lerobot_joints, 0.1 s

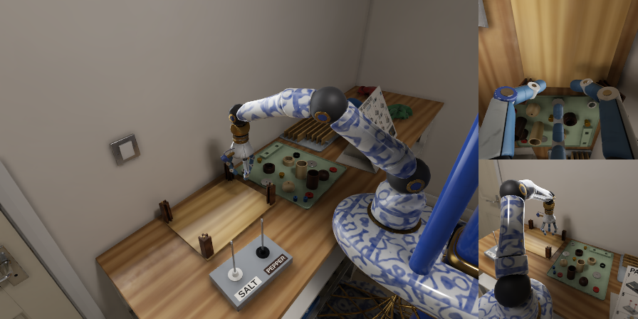R joints -40 44 -35 79 25 66 32, 574 175 153, 0 -1 -100, 87 -49 0, 46, tips 0 -31 147, 26 15 146, -27 16 146. Torso joints 574. Base. Camera -47 794 812, 59 -58 -56, -72 -69 -6
{"j1.pos": -40.4, "j2.pos": 43.7, "j3.pos": -35.1, "j4.pos": 78.5, "j5.pos": 25.5, "j6.pos": 66.0, "j7.pos": 31.9, "grip.pos": 32, "thumb_x.pos": 0.0, "thumb_y.pos": -30.9, "thumb_z.pos": 146.7, "index_x.pos": 26.5, "index_y.pos": 15.2, "index_z.pos": 146.4, "middle_x.pos": -26.9, "middle_y.pos": 15.6, "middle_z.pos": 146.5, "t1.pos": 573.9, "forward.pos": 0.0, "left.pos": 0.0, "turn_left.pos": 0.0}

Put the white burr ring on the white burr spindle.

{"j1.pos": -33.0, "j2.pos": 47.6, "j3.pos": -34.1, "j4.pos": 70.8, "j5.pos": 25.9, "j6.pos": 69.3, "j7.pos": 27.4, "grip.pos": 32, "thumb_x.pos": 0.0, "thumb_y.pos": -30.9, "thumb_z.pos": 146.1, "index_x.pos": 26.8, "index_y.pos": 15.3, "index_z.pos": 146.5, "middle_x.pos": -27.1, "middle_y.pos": 15.9, "middle_z.pos": 146.6, "t1.pos": 573.9, "forward.pos": 0.1, "left.pos": 0.0, "turn_left.pos": 0.0}
